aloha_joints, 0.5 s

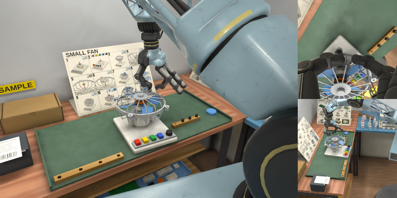R joints -24 57 -46 88 43 55 96, 796 -76 149, -3 -6 -100, -65 -76 6, 13, tips 0 -18 155, 30 125 157, 0 19 160, -30 124 157. Torso joints 571. Camera -49 235 566, 84 -29 -46, -32 -95 1
[-0.426, 0.991, -0.809, 1.544, 0.742, 0.966, 1.681, 0.09, 0.000, -0.018, 0.155, 0.030, 0.125, 0.157, 0.000, 0.019, 0.160, -0.030, 0.124, 0.157, 0.571]

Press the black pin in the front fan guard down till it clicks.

[-0.425, 1.016, -0.804, 1.532, 0.740, 0.968, 1.692, 0.18, 0.000, -0.033, 0.167, 0.030, 0.125, 0.157, 0.000, 0.019, 0.160, -0.030, 0.124, 0.157, 0.570]
